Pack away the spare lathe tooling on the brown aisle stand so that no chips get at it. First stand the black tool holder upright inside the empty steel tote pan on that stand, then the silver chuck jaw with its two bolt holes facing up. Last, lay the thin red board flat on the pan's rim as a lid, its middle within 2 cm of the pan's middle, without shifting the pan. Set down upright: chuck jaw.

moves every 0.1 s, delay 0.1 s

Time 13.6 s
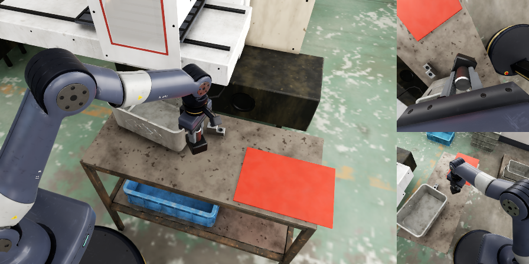C551 R496688400500600500448500415030e438589353

R477476541501490499500
R475489544501490500500
R475499543500490500500
R476509543500490500500
R477516540501492500500
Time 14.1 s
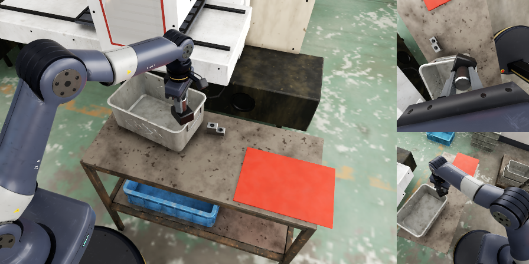C551 R485680422500600500464500407030e432592362

R482527532501494500500
R487537523500495500500
R493544513500497500500
R497545504
R500542499
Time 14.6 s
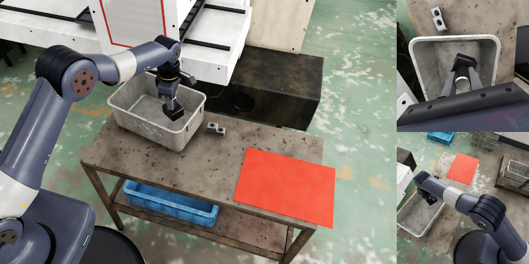C551 R476699439500600500475500403030e431605375

R500536499
R500525499
R500516499
R500505499
hold
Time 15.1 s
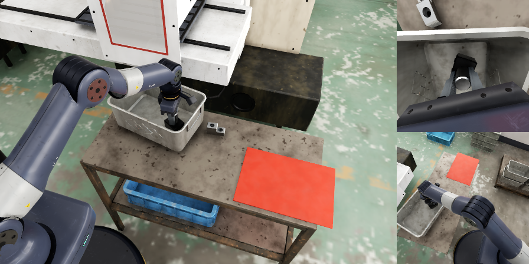C551 R476718439500600500475500403030e434614379

hold
hold
hold
R499497499
R499499499
R499501499
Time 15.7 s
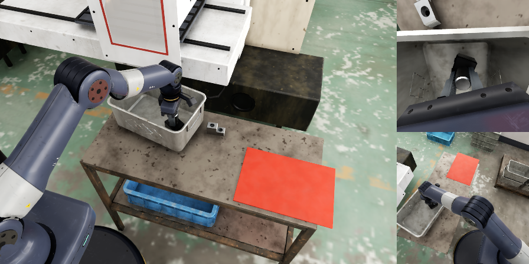C551 R476719439500600500475500403030e434615380

R500501499
R500501499
R500501499
R499501499
R499501499
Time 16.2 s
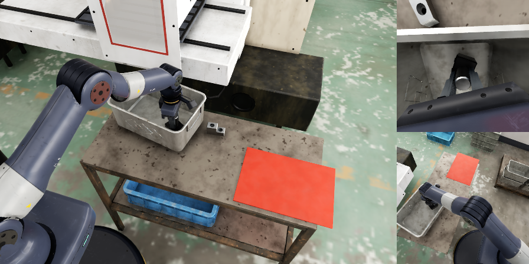C551 R476723439500600500475500403030e435617380

R499503499
R499496499
hold
hold
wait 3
R500499500500500500540
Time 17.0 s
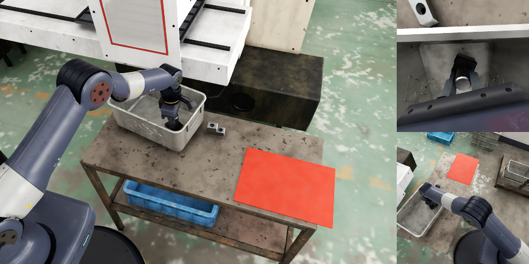C551 R476723438500600500475500403030e435617380

R500499500500500499540
R499500499500500500540
R499500499500499500540
R500500498500500500540
R499500499500500500540
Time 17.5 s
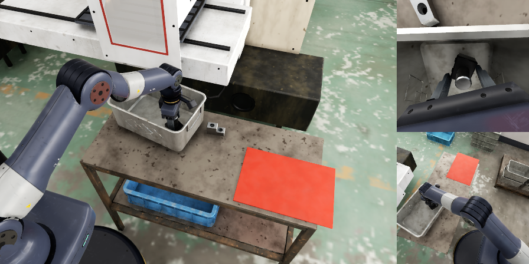C551 R476722439500600500476500403065e435617380

R499500499500500500533
hold
hold
hold
hold
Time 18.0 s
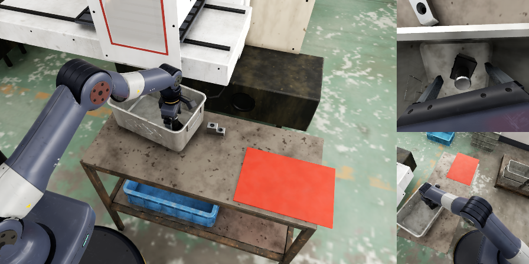C551 R476723439500600500475500403102e435617380

hold
R500493499
R500481499
R500468499
R500457498501501500500
R505450495502506502500
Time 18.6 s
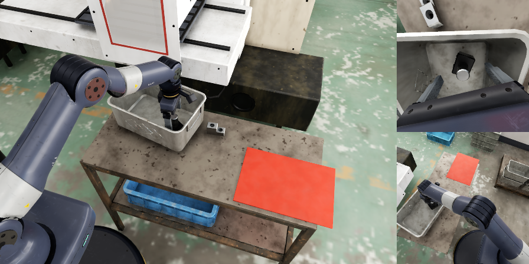C551 R476713439500600500475500403102e434612379

R514450491504513505500
R522457488507518506500
R525470487509522507500
R528482486509524508500
R530491485509525509500
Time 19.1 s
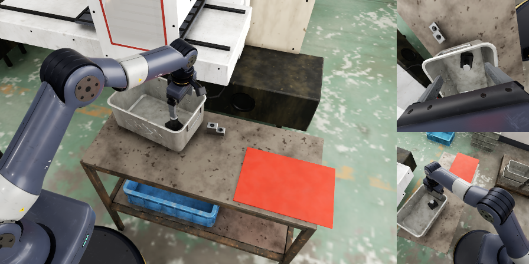C551 R486691433492599513446507416102e436601368

R531498485509525509500
R531504485509524508500
R532509485509524508500
R532512485510525508500
R532517489510524507500
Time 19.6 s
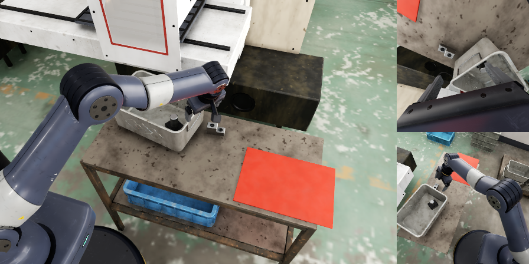C551 R504693425488593535413507452102e447603359

R530528496509523507500
R524537505507519506500
R514542514505513504500
R505539518503507502500
R500531517
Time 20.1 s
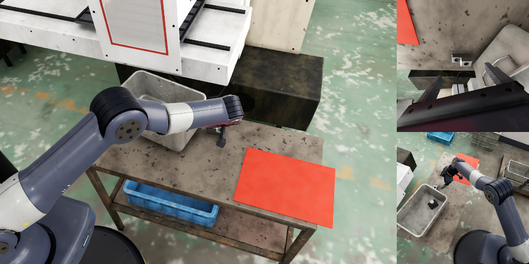C551 R517711427493586550401500485102e458617357

R498519511
R498508505500500499500
hold
hold
R498510506
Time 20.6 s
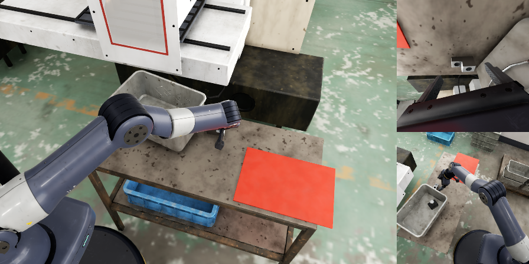C551 R517718431494586551401500487102e459625360

R498521513
R497526516
R497525515
R497520512
R498514509
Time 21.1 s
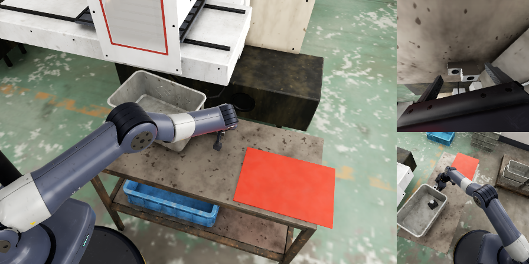C551 R516731438493586550401500486102e460636365

R499506504
hold
hold
hold
R500499500500500500460
R500499500500500500460
